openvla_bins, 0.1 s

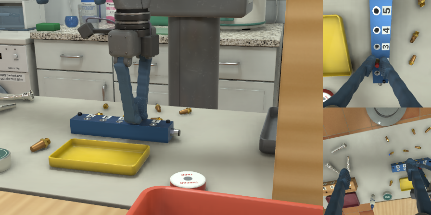R -196 -234 924, 1 95 30, 95 8 -30, 124. L -49 13 811, 1 96 29, 45 -27 85, 9. Camera 300, -1 -95 -30

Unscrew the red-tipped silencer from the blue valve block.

128 128 128 128 128 128 255 128 128 128 127 87 116 0
